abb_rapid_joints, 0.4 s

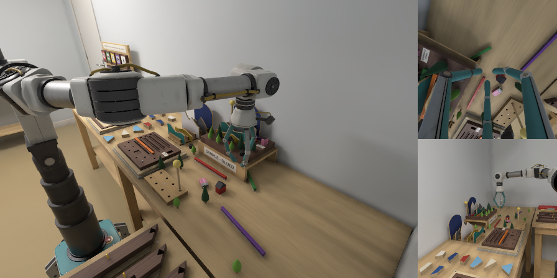R joints 112 73 -117 65 -81 86 -8, 521 -588 117, 0 2 -100, -100 3 0, 29, tips 0 -21 199, 18 11 199, -18 10 199. Torso joints 385. Base. Camera 31 -996 554, 56 67 -48, 76 -65 -2
MoveAbsJ [112.2,73.0,-117.0,65.2,-81.1,86.2,-7.5], vmax, fine, tool0;
g_MoveTo 28.8;
Set_thumb [0.0,-20.6,199.4];
Set_index [18.0,10.6,199.2];
Set_middle [-18.1,10.4,199.5];
Set_torso [385.0];
Set_base [0.0,0.0,0.0];

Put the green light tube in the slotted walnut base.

MoveAbsJ [100.6,67.6,-116.8,48.7,-75.2,78.9,-19.2], vmax, fine, tool0;
g_MoveTo 29.1;
Set_thumb [0.0,-20.5,199.2];
Set_index [18.6,10.7,199.1];
Set_middle [-18.8,11.0,199.3];
Set_base [0.0,-0.1,0.0];
